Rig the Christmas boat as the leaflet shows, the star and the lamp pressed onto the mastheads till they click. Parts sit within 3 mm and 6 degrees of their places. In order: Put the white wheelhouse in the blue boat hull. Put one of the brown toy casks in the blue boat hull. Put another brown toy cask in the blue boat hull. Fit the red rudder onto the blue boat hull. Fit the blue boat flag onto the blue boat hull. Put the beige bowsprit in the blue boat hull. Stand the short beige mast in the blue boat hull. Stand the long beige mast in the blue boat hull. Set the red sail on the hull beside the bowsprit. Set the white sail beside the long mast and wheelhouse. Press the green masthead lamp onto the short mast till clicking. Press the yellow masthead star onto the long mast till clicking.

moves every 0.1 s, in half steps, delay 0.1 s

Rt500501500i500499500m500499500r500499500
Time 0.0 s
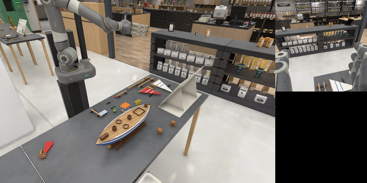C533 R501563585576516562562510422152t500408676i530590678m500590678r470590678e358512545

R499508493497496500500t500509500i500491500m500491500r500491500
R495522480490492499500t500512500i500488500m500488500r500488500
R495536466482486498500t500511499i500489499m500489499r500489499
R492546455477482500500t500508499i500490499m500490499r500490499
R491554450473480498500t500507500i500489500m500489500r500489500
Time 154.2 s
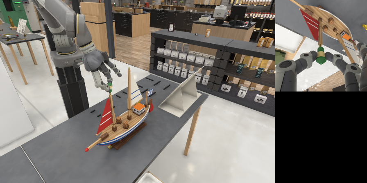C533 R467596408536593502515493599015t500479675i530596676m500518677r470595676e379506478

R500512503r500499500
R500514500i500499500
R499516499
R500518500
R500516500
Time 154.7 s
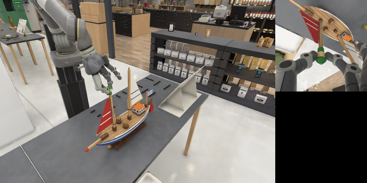C533 R467599408535593502515493599015t500479675i530595676m500518677r470594676e379507477

hold
R500514500
hold
hold
R499506501500500500500
R497498500
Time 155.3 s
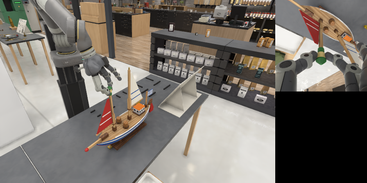C533 R467600408536593501515493599015t500480675i530595676m500518677r470594676e378508477

R499492501
R499486501499500499500
hold
hold
hold
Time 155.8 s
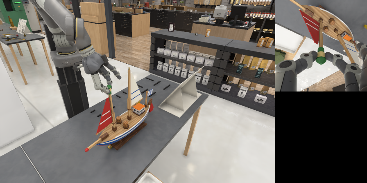C533 R467598408537593501515493599015t500480675i530595676m500518677r470594676e377506478

hold
hold
R499502501
R500508500
R500512500
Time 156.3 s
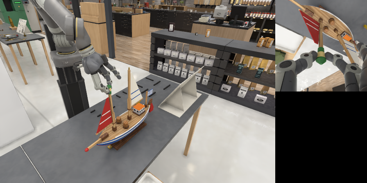C533 R467598408537593501515493599015t500480675i530595676m500518677r470594676e377506478

R500510500t500516493m500477490
R499506499t500505498m500492497
Rt500499500m500501500
Rt500498500m500502500
R500504500t500497500m500503500
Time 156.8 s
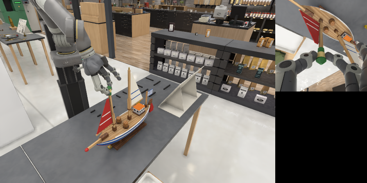C533 R467600408537593501515494599017t500479675i530595676m500519677r470594676e377507477

Rt500496500m500503500
Rt500494501i500514493m500506501r500514493
Ri500517491r500520489
Rt500496501i500521488
Ri500517488r500515489
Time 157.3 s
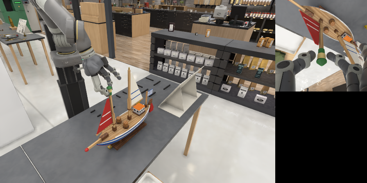C533 R467600408537593501515494599029t500473675i530605671m500525678r470605671e377507477

Ri500513490r500512491
Rt500499500r500510493
hold
Ri500505496r500503498
Ri500504496
